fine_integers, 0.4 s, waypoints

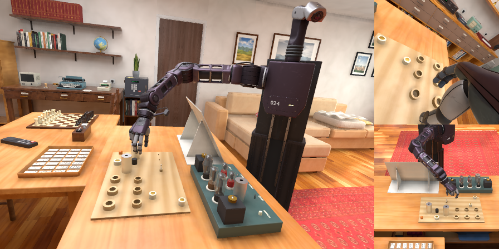R 498 -456 934, -1 1 -100, 96 27 0, 55, tips 12 5 104, 20 73 105, 5 73 105, -9 34 56, -18 33 50. Base. Camera 1074 27 1259, -85 -44 -28, -48 88 8
49843,-45578,93384,-18948,-24901,-77,5510,1244,537,10432,2040,7295,10529,499,7320,10534,-863,3386,5559,-1812,3304,4985,0,0,0

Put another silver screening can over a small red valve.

50519,-53169,91119,-21346,-22982,-78,5513,1250,545,10434,2043,7289,10532,494,7364,10520,-870,3426,5536,-1790,3305,4998,3,6,-3
